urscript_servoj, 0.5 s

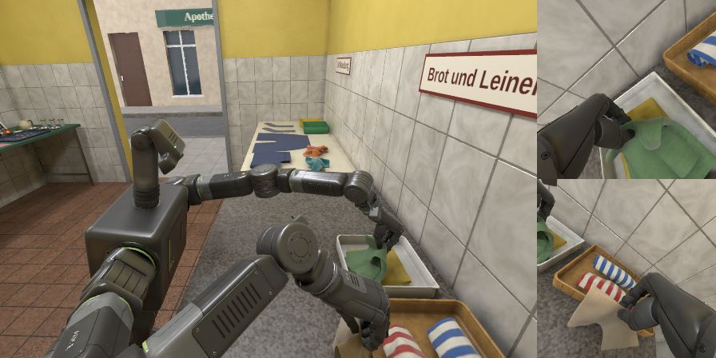R joints 144 65 -111 109 -101 73 -130, 538 -328 178, 14 -2 -99, 98 -10 14, 0, tips 16 36 124, 21 51 126, 5 50 125, -13 47 122, -27 49 109. L joints 110 -5 -89 31 77 -70 34, 730 -6 78, -6 1 -100, -100 7 6, 0, tips 15 -38 125, 22 -52 126, 4 -52 126, -13 -47 122, -27 -49 109. Torso joints 171. Base. Camera 377 -637 604, 2 91 -41, 100 -3 -3
servoj([2.5205, 1.1426, -1.9299, 1.9044, -1.7626, 1.2729, -2.2678]) # right
rq_move(255) # right
set_thumb([0.016, 0.036, 0.124]) # right
set_index([0.021, 0.051, 0.126]) # right
set_middle([0.005, 0.050, 0.125]) # right
set_ring([-0.013, 0.047, 0.122]) # right
set_little([-0.027, 0.049, 0.109]) # right
servoj([1.9210, -0.0840, -1.5609, 0.5342, 1.3433, -1.2143, 0.5882]) # left
rq_move(255) # left
set_thumb([0.015, -0.038, 0.125]) # left
set_index([0.022, -0.052, 0.126]) # left
set_middle([0.004, -0.052, 0.126]) # left
set_ring([-0.013, -0.047, 0.122]) # left
set_little([-0.027, -0.049, 0.109]) # left
set_torso([0.171])
set_base([0.000, 0.000, 0.0000])

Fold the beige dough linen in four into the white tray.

set_thumb([0.020, 0.071, 0.107]) # right
set_index([0.019, 0.029, 0.115]) # right
set_middle([0.005, 0.040, 0.120]) # right
set_ring([-0.013, 0.046, 0.122]) # right
servoj([1.8760, -0.0880, -1.5848, 0.5142, 1.2678, -1.0681, 0.6152]) # left
rq_move(254) # left
set_thumb([0.020, -0.074, 0.106]) # left
set_index([0.019, -0.031, 0.116]) # left
set_middle([0.004, -0.042, 0.120]) # left
set_ring([-0.013, -0.046, 0.121]) # left
